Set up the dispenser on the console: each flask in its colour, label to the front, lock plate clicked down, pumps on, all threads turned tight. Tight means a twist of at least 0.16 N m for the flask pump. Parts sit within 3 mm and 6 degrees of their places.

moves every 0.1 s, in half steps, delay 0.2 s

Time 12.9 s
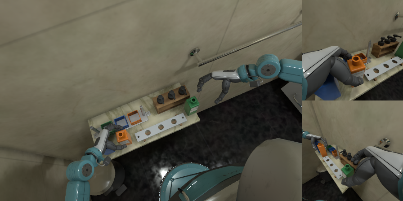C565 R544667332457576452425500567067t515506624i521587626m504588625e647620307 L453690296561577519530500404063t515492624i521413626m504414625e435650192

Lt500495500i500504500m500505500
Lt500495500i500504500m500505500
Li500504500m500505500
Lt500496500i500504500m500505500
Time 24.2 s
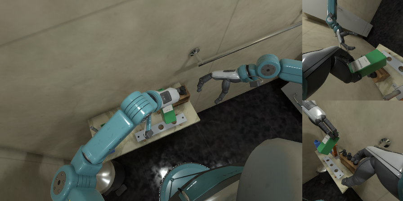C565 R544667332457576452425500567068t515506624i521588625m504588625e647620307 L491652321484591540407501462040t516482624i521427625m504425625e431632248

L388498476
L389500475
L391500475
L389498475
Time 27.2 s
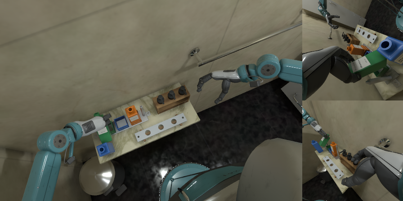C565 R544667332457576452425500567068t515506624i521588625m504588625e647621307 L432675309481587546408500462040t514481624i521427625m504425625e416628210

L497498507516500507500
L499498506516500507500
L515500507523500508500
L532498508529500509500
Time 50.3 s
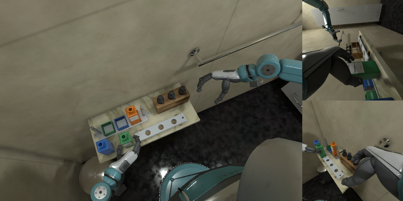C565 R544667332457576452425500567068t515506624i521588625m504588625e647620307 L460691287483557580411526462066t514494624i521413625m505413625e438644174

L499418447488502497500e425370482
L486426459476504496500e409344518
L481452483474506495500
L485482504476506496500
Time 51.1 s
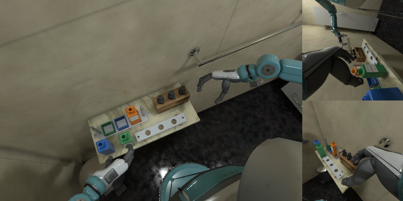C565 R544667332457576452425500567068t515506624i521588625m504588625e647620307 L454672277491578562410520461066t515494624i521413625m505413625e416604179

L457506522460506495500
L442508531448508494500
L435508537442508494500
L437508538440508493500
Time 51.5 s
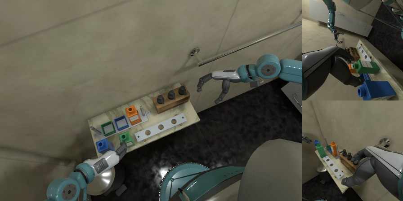C565 R544667332457577452425500567068t515506624i521588625m504588625e647620307 L445674281496593536408511461066t515494624i521413625m505412625e416617185

L448506534446508493500
L460504526459508495500
L476502514475506498500
hold
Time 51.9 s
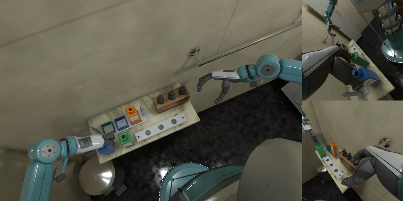C565 R544667332457577452425500567068t515506624i521588625m504588625e647620307 L435676286501600504407502464066t515494624i521413625m505412625e417629208

hold
hold
L501524498
L500546500502498501500
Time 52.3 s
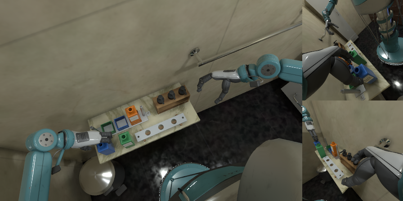C565 R544667332457576452425500567068t515506624i521588625m504588625e647620307 L434676286501600500406501465066t515494624i521413625m505412625e417629211

L500554500
L500548500
L501538498
L500526500
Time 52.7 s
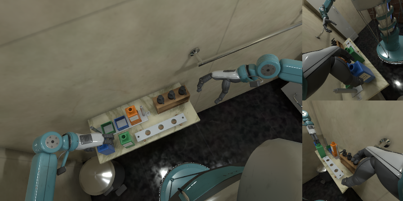C565 R544667332457576452425500567068t515506624i521588625m504588625e647620307 L434687286501600500407501464066t515494624i521413625m505412625e419633211

L500512500
hold
hold
L500500500t500497500i500503500m500503500
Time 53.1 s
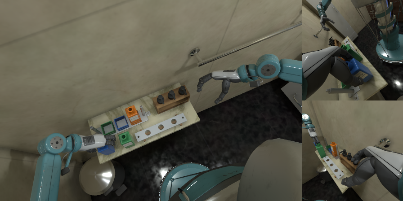C565 R544667332457576452425500567068t515506624i521588625m504588625e647620307 L434689286501600500407501464066t515494624i521413625m505413625e420634211

Lt500494500i500505500m500505500
Li500505500
Lt500495500i500505500m500505500
Lt500496500i500505500m500505500
Lt500496500i500505500m500505500
Lt500496500i500505500m500505500
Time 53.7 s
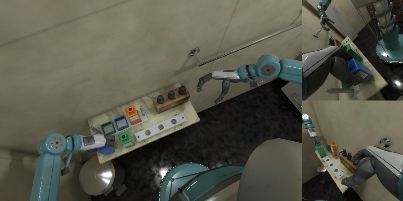C565 R544667332457576452425500567068t515506624i521588625m504588625e647620307 L434689286501600500407501464054t515488624i521419625m505418625e420634211

Lt500496500i500505500m500505500
Lt500496500i500505500m500505500
Lt500496500i499500500m500505500
Lt500495499i500503499m500501499
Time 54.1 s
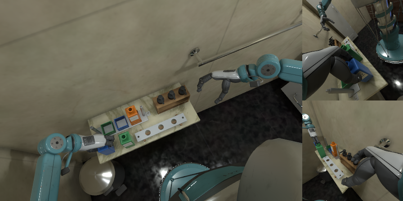C565 R544667332457576452425500567068t515506624i521588625m504588625e647620307 L434689286501600500407501464044t515484624i521425625m505424625e420634211

Lt501486498i500508499m500503499
Lt501478495i500515497m500507497
Lt502477495i499515497m500508498
L500496500t502477495i499516497m500510498
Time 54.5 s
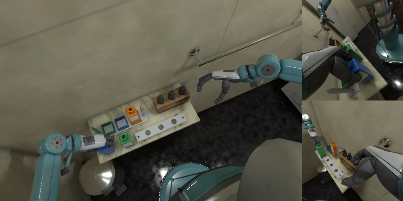C565 R544667332457576452425500567068t515506624i521588625m504588625e647620307 L434689286501600500407501464041t515482624i521426625m505425625e420634211

L500478500t502477495i499516496
L501456503
L503432508500488500500
L508420517500474500500
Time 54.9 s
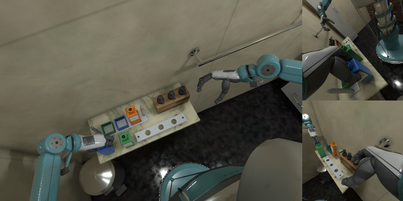C565 R544667332457576452425500567068t515506624i521588625m504588625e647620307 L434686286501600500407501464040t515482624i521427625m504426625e419633211

L514442528500458500500
L518474539500444500500
L520494544500436500500
L520498544500436500500
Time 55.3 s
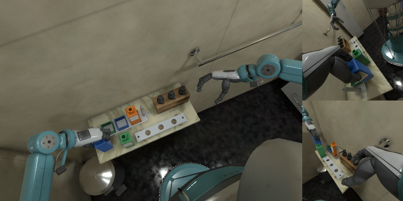C565 R544667332457576452425500567068t515506624i521588625m504588625e647620307 L437673292500600500421500439040t515482624i521427625m504426626e418629209

L521498542502436501500
L518498543503436499500
L518498543501434498500
L521498542500434500500
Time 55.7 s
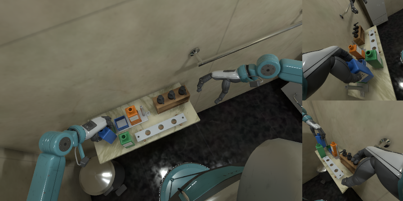C565 R544667332457576452425500567068t515506624i521588625m504588625e647620307 L441673301500600500457500410040t515482624i521427625m504426626e419632210

L521498542500436500500
L518498543502436501500
L517500540502438501500
L516500538500444500500
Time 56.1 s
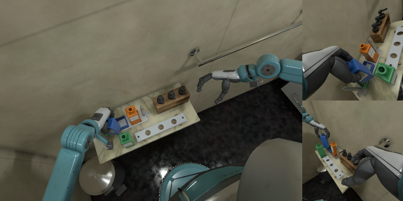C565 R544667332457576452425500567068t515506624i521588625m504588625e647620307 L444673309500600500498500400040t515482624i521427625m504426626e424639218

L511506529500456500500
L508510521502468501500
L505510509500484500500
hold
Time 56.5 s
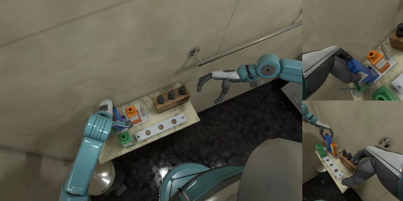C565 R544667332457576452425500567068t515506624i521588625m504588625e647620307 L448675316500600500537500407040t515482624i521427625m504426626e431645227

hold
L500498500
L500500500
L502506501499500502500
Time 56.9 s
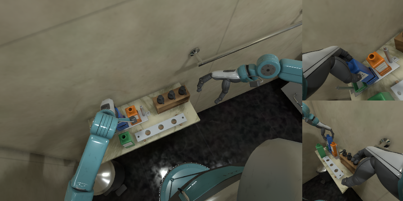C565 R544667332457576452425500567068t515506624i521588625m504588625e647620307 L448675317500600500538500408040t515482624i521427625m504426626e432646228

L502514501498500504500
L501514503498500504500
L501508503
hold
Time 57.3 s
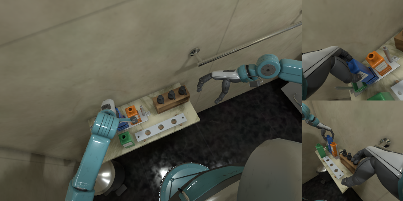C565 R544667332457576452425500567068t515506624i521588625m504588625e647620307 L448677317498600499538500408040t515482624i521427625m504426626e433646228

L501500498
hold
hold
hold
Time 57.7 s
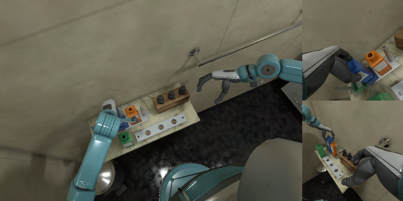C565 R544667332457576452425500567068t515506624i521588625m504588625e647620307 L448678317498600499538500408040t515482624i521427625m504426626e433647228

hold
L502498501
L502500501
L502506501
L501510498
L501512498
